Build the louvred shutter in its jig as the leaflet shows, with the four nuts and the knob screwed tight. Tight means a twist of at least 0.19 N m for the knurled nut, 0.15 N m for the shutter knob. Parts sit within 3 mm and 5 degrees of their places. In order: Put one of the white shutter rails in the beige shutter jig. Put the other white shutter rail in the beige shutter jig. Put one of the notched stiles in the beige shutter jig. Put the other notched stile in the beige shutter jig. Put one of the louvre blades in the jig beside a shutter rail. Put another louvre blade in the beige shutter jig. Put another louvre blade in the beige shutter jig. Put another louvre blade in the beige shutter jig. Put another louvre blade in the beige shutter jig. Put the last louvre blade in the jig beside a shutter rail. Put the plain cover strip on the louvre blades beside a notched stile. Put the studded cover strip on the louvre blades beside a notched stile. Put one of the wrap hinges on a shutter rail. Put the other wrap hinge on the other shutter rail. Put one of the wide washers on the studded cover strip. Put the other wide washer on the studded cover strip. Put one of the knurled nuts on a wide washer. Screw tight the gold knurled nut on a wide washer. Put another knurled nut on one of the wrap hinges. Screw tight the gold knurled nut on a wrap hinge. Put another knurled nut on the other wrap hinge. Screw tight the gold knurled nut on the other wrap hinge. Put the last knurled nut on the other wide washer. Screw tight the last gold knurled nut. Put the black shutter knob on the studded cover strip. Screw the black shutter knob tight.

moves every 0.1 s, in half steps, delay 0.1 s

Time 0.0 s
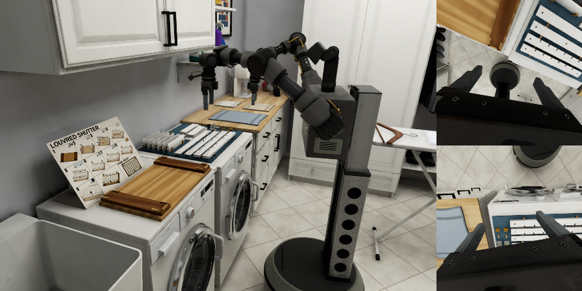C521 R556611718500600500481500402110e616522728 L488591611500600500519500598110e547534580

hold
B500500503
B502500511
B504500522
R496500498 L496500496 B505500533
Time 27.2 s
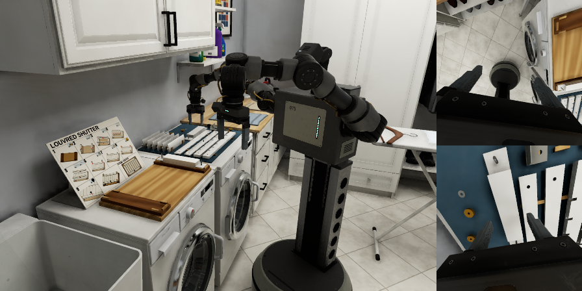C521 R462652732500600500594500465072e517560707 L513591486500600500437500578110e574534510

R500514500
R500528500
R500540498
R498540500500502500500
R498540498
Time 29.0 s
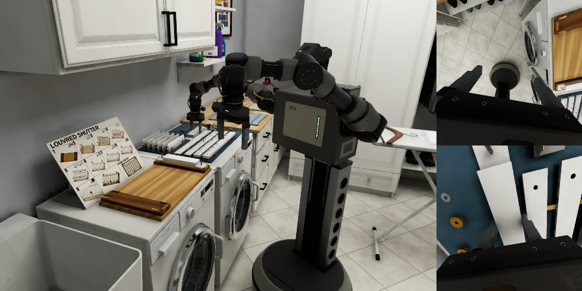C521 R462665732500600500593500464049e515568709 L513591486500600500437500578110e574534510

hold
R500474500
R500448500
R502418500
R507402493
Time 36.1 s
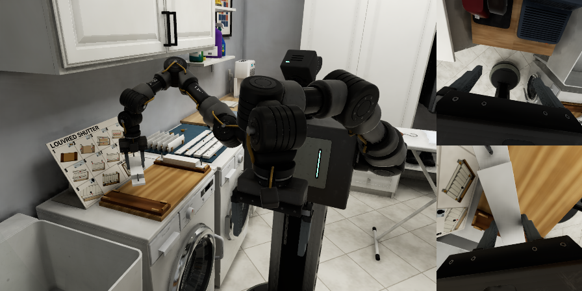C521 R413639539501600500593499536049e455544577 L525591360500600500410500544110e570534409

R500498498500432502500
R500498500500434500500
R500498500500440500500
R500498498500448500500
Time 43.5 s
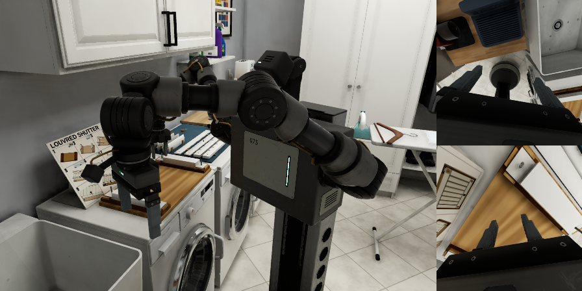C521 R430647591500600499586501551050e480545602 L462591376500600500434500575110e522534403

R536500627502528500500
R536500625502530500500
R540498623500530500500
R546498624500530500500
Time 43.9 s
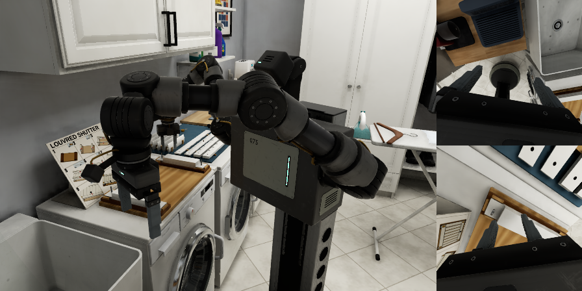C521 R437648617499600500595501532050e490545605 L462591376500600500434500575110e522534403

R551498621502528500500
R557500617502528498500
R566500612502530498500
R574500607502530500500
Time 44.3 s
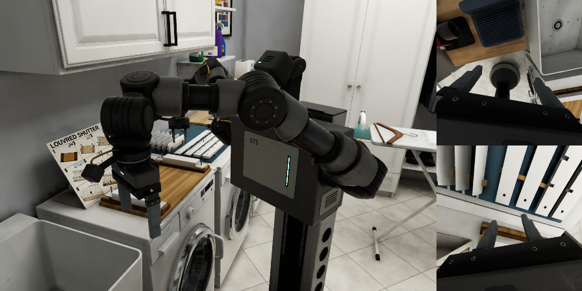C521 R449647641500600499599500512050e495547608 L462591376500600500434500575110e522534403

R583500604502530500500
R590498595500530500500
R595498587500530500500
R604500578502528500500
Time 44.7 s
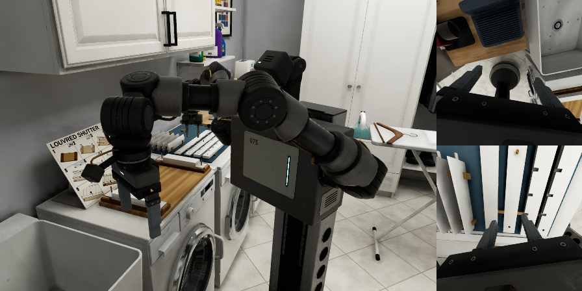C521 R466647662499600499600500490050e499552611 L462591376500600500434500575110e522534403

R611500567502524498500
R613502553500520498500
R608508543500520498500
R593514533502520500500
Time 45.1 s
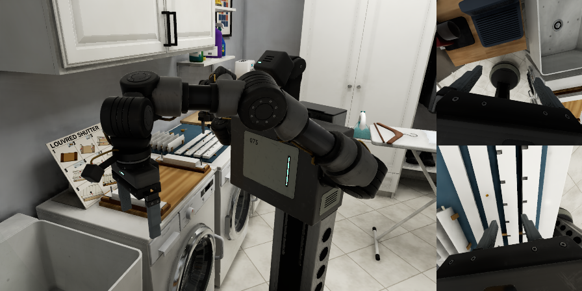C521 R488648674500600499597500474050e506557613 L462591376500600500434500575110e522534403

R574518525502518500500
R553524516500512500500
R531526510500506498500
R514520504
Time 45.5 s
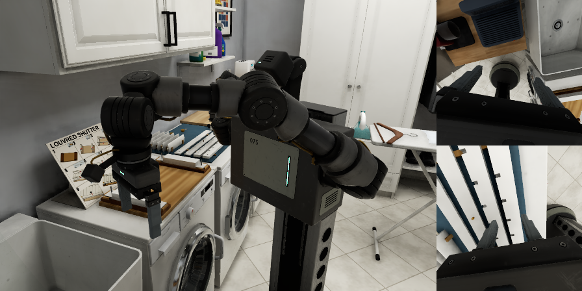C521 R502652679499600500593501463050e513563615 L462591376500600500434500575110e522534403

hold
hold
hold
R500498500
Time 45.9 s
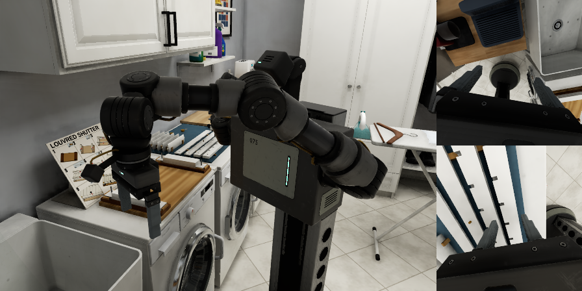C521 R503654679500600500593500463050e513565616 L462591376500600500434500575110e522534403

hold
R500508500500502500496
R502520498
R504534498
R504542498
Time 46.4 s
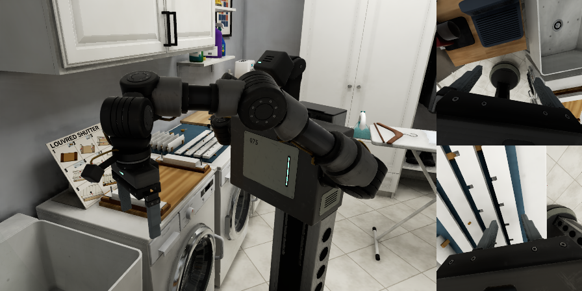C521 R503656679500600500593500462050e514566616 L462591376500600500434500575110e522534403

R504544500
R502538500
R502530500
R500522500
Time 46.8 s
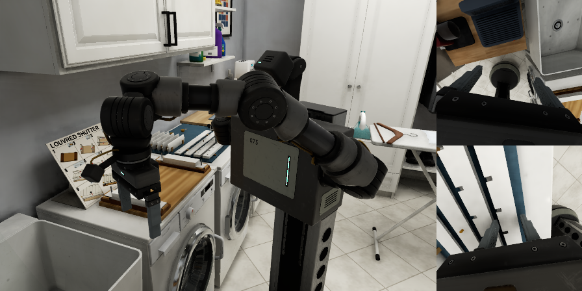C521 R504664679500600500593500462046e514572617 L462591376500600500434500575110e522534403

R500514500
hold
hold
hold
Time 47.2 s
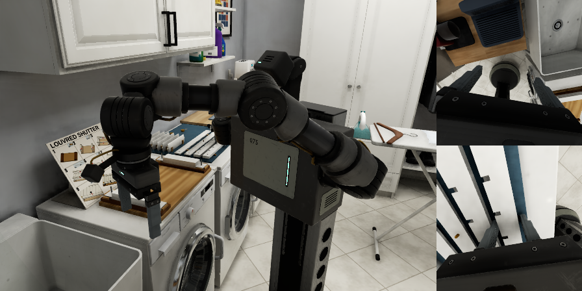C521 R504668679500600500593500462046e514574618 L462591376500600500434500575110e522534403

R500500498500500500485
hold
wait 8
R502500502
hold
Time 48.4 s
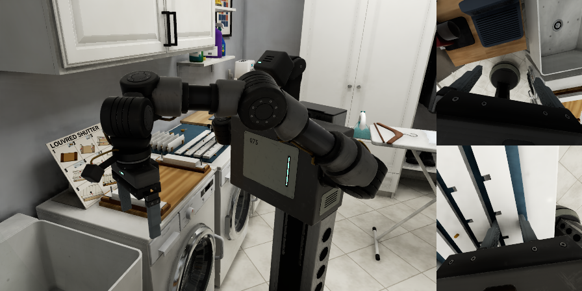C521 R504668679500600500593500462040e514574618 L462591376500600500434500575110e522534403

R500500502
hold
hold
hold
R500478500
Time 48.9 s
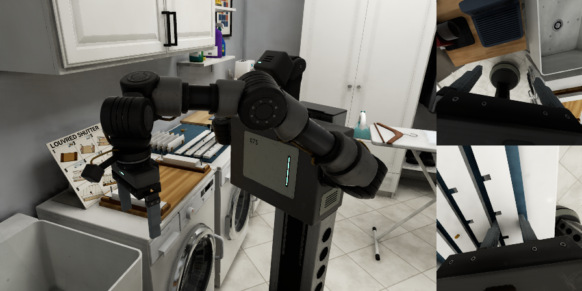C521 R504668679500600500593500462040e514574618 L462591376500600500434500575110e522534403

R500456500
R502432498
R500418498
R494402495
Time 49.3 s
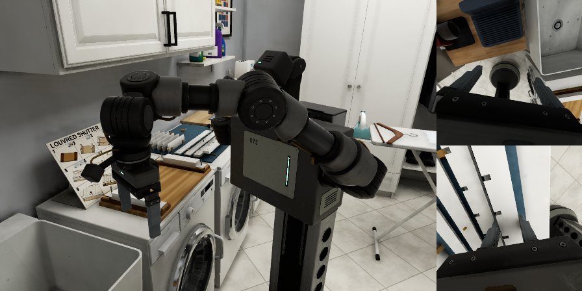C521 R504658679500600500593500462040e514569617 L462591376500600500434500575110e522534403

R485400494500494502500
R469420490500468500500
R453448487500438500500
R436470483500422500500
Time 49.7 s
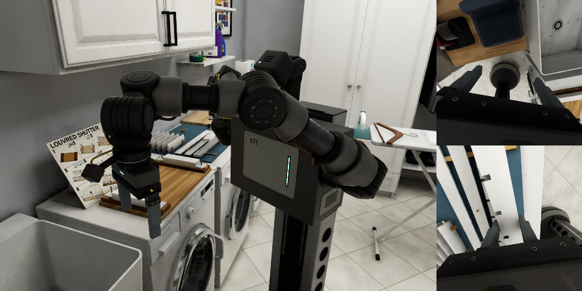C521 R500641678500600500597500477040e512556613 L462591376500600500434500575110e522534403

R422480477500420500500
R411486468500420500500
R406490459500420500500
R411494453498420500500
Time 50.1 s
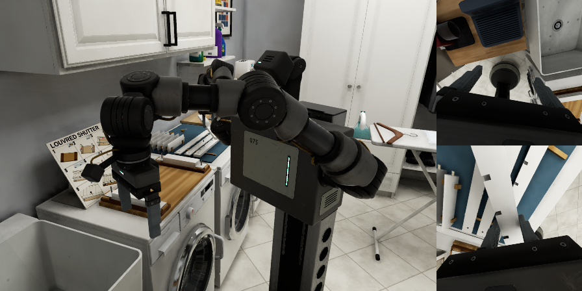C521 R483637673500600501594500534040e503548609 L462591376500600500434500575110e522534403

R421498453498420500500
R427498449500418502500
R434500446500420502500e470472476
R438498443500420502500e470472476
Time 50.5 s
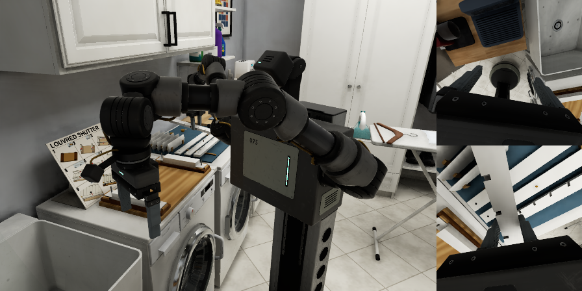C521 R467637663500600500560500580040e494542604 L462591376500600500434500575110e522534403

R443498439500420500500e467472474
R445498437500420500500
R447498434498420500500
R451498432498420500500
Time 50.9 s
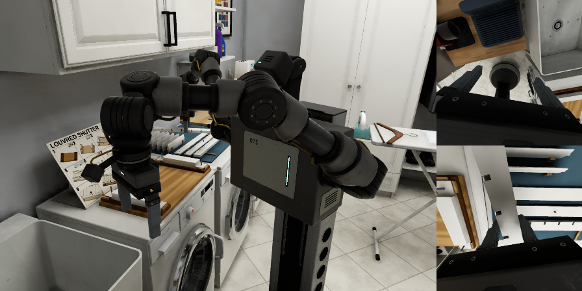C521 R455637651500600501507499600040e487536599 L462591376500600500434500575110e522534403

R456498428500420500500
R458498427500420500500
R460498425500420500500
R465498423498420500500
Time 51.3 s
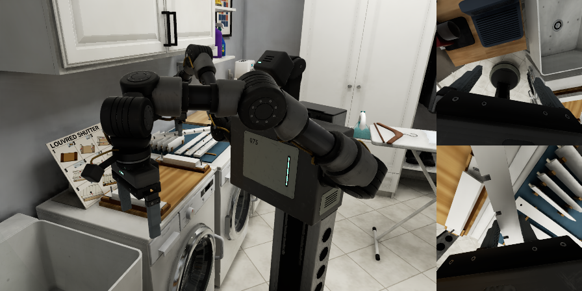C521 R445637636500600501451500587040e479529591 L462591376500600500434500575110e522534403

R467498422498420500500
R467498416498424500500
R468500408500432500500
R464498395500460502500
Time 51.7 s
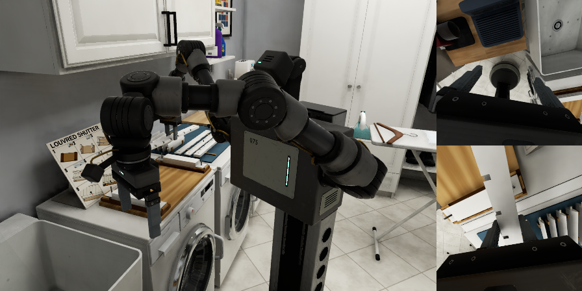C521 R438637620500600500412500548040e471524581 L462591376500600500434500575110e522534403

R461498385
R461498385498498500500
R466498391
R471498406
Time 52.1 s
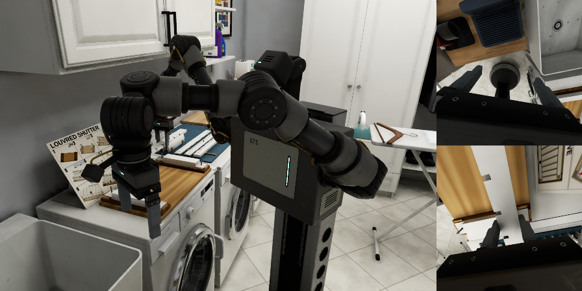C521 R430637597500600500407500537040e467519570 L462591376500600500434500575110e522534403

R473498420
R479498435e495496487
R484498450e504500502
R488498464e507502513
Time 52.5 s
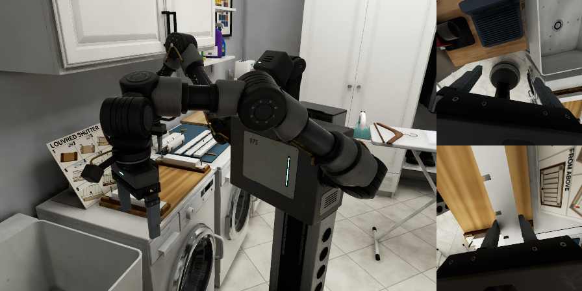C521 R425636581500600500407500537040e464517564 L462591376500600500434500575110e522534403

R493500477e505502511
R497500488e503502506
hold
hold
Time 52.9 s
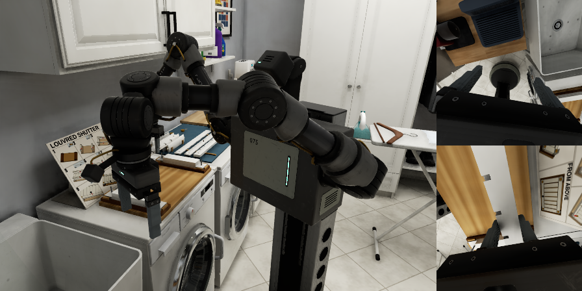C521 R423637577500600500407500537040e465517566 L462591376500600500434500575110e522534403

hold
R487508492e492512513
R472520483e483526526
R455534475e470544537
R445542472e457550527
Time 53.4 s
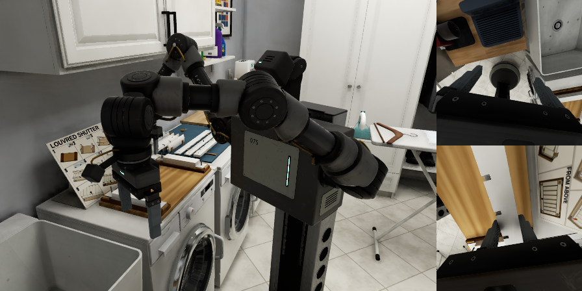C521 R421638575500600500407500537040e463520568 L462591376500600500434500575110e522534403

R447546468
R455546473
R470538480
R483530488
